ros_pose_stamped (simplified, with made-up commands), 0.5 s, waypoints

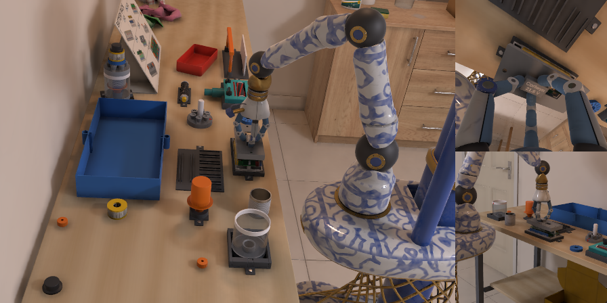R 372 -204 88, 1 0 -100, 1 -100 0, 26, tips 0 -21 145, 18 11 145, -18 11 145. Base. Camera 574 1213 994, -8 -83 -56, -100 3 9
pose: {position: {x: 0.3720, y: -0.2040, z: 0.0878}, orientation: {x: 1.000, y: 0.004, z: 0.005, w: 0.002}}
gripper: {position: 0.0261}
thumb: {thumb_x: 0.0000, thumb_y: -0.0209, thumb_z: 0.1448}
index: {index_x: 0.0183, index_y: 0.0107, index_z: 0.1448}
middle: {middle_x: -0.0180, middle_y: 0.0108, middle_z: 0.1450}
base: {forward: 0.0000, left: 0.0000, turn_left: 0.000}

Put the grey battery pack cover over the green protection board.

pose: {position: {x: 0.3733, y: -0.2036, z: 0.0755}, orientation: {x: 1.000, y: 0.008, z: 0.006, w: 0.005}}
gripper: {position: 0.0114}
thumb: {thumb_x: 0.0000, thumb_y: -0.0084, thumb_z: 0.1391}
index: {index_x: -0.0005, index_y: 0.0014, index_z: 0.1348}
middle: {middle_x: 0.0009, middle_y: 0.0023, middle_z: 0.1357}
base: {forward: 0.0000, left: 0.0001, turn_left: 0.000}
